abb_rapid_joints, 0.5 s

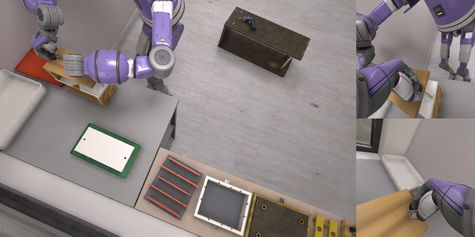R joints 112 24 -94 106 54 -103 116, 520 -67 988, 1 0 -100, 79 -61 0, 26, tips 16 26 125, 21 67 125, 3 67 126, -13 65 122. L joints 94 49 -68 97 113 -85 -70, 440 144 988, 0 0 -100, 42 91 0, 26, tips 15 -27 125, 21 -67 125, 4 -68 126, -13 -64 122. Torso joints 450. Base. Camera 557 739 1721, -28 -22 -94, -68 73 3
T_ROB_R: MoveAbsJ [112.2,24.5,-94.1,105.6,54.2,-103.3,116.0], vmax, fine, tool0;
T_ROB_R: g_MoveTo 25.9;
T_ROB_R: Set_thumb [15.6,26.2,124.6];
T_ROB_R: Set_index [21.0,67.1,125.3];
T_ROB_R: Set_middle [3.4,67.1,125.8];
T_ROB_R: Set_ring [-12.6,65.4,121.6];
T_ROB_L: MoveAbsJ [93.7,49.4,-67.9,96.8,112.9,-85.1,-70.0], vmax, fine, tool0;
T_ROB_L: g_MoveTo 25.8;
T_ROB_L: Set_thumb [14.6,-26.7,124.6];
T_ROB_L: Set_index [21.0,-67.2,125.4];
T_ROB_L: Set_middle [3.8,-67.8,125.7];
T_ROB_L: Set_ring [-12.6,-64.2,121.8];
Set_torso [450.3];
Set_base [0.0,0.0,0.0];

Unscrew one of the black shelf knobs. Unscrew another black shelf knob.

T_ROB_R: MoveAbsJ [113.5,42.6,-95.6,114.2,56.3,-63.2,59.5], vmax, fine, tool0;
T_ROB_R: g_MoveTo 7.6;
T_ROB_R: Set_thumb [16.8,44.4,119.1];
T_ROB_R: Set_index [21.0,56.8,122.6];
T_ROB_R: Set_middle [4.0,59.7,122.9];
T_ROB_R: Set_ring [-12.6,62.2,121.8];
T_ROB_L: MoveAbsJ [90.1,63.7,-68.7,122.7,81.0,-58.5,0.3], vmax, fine, tool0;
T_ROB_L: g_MoveTo 7.6;
T_ROB_L: Set_thumb [17.0,-45.2,118.8];
T_ROB_L: Set_index [20.4,-55.7,122.1];
T_ROB_L: Set_middle [4.3,-59.8,123.2];
T_ROB_L: Set_ring [-12.6,-62.0,121.8];
Set_base [0.1,0.0,0.0];
